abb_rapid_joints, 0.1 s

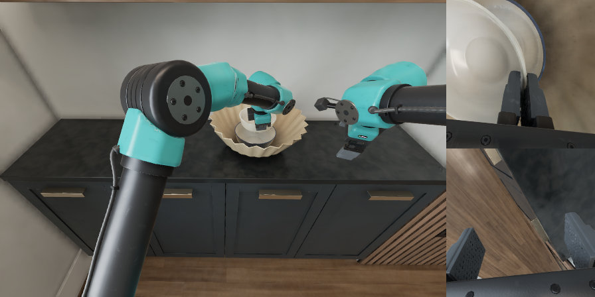R joints -15 6 118 -37 46 137, 530 -272 257, 34 -4 -94, 92 -21 34, 94. L joints -30 46 82 -29 46 146, 713 -53 151, 30 -10 -95, -94 -17 -28, 6. Camera 53 10 613, 74 9 -67, 12 -99 0
T_ROB_R: MoveAbsJ [-14.7,6.5,118.1,-36.8,46.3,137.1], vmax, fine, tool0;
T_ROB_R: g_MoveTo 93.8;
T_ROB_L: MoveAbsJ [-30.5,46.4,82.5,-29.0,46.3,145.7], vmax, fine, tool0;
T_ROB_L: g_MoveTo 6.0;

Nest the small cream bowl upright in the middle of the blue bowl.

T_ROB_L: MoveAbsJ [-29.7,47.7,80.7,-26.3,47.2,143.4], vmax, fine, tool0;
T_ROB_L: g_MoveTo 0.4;
